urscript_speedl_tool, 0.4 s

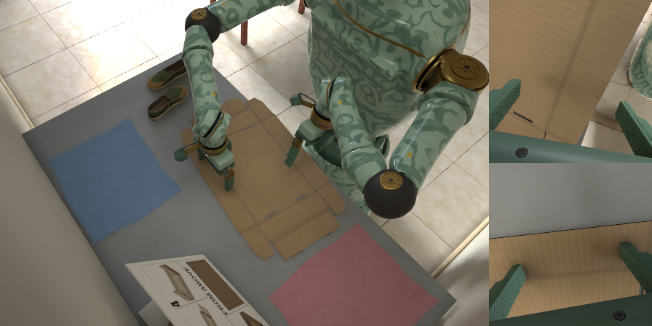R -61 911 535, 0 100 0, -62 0 78, 110. L 179 882 573, -23 96 -19, 74 29 60, 110. Base. Camera 926, 2 85 52, 100 -2 0

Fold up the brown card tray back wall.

speedl(in_tool([-0.023, -0.003, -0.002, 0.00, 0.00, 0.00]), a=5) # right
rq_move(0) # right
speedl(in_tool([0.000, 0.000, 0.000, 0.00, 0.00, 0.00]), a=5) # left
rq_move(0) # left
set_base([0.000, 0.000, 0.000])
